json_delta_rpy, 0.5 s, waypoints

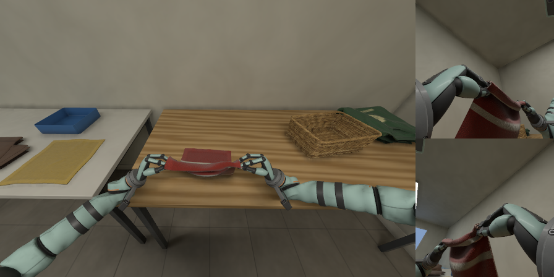R 459 -107 198, 0 100 0, 40 0 92, 0, tips 12 35 106, 18 39 105, 3 42 106. L 459 120 198, 0 -100 0, -40 0 -92, 0, tips 10 -41 104, 19 -40 105, 3 -39 104. Base. Head 0 30. Camera 171 0 544, 77 0 -64, 0 -100 0

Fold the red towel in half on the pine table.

{"right": {"position": {"x": 1.2, "y": 1.0, "z": 1.4}, "rotation": {"roll": 0.0, "pitch": -3.3, "yaw": 0.1}, "thumb": {"thumb_x": 6.4, "thumb_y": 39.2, "thumb_z": -22.8}, "index": {"index_x": -4.0, "index_y": -22.3, "index_z": -13.2}, "middle": {"middle_x": 1.5, "middle_y": -13.4, "middle_z": -7.7}}, "left": {"position": {"x": 1.2, "y": 0.0, "z": 1.4}, "rotation": {"roll": 0.0, "pitch": -2.9, "yaw": 0.0}, "thumb": {"thumb_x": 7.1, "thumb_y": -32.0, "thumb_z": -19.7}, "index": {"index_x": -4.7, "index_y": 23.8, "index_z": -14.2}, "middle": {"middle_x": 1.7, "middle_y": 9.5, "middle_z": -6.0}}, "base": {"forward": -0.2, "left": 0.0, "turn_left": 0.0}, "head": {"pan": 0.0, "tilt": 0.1}}
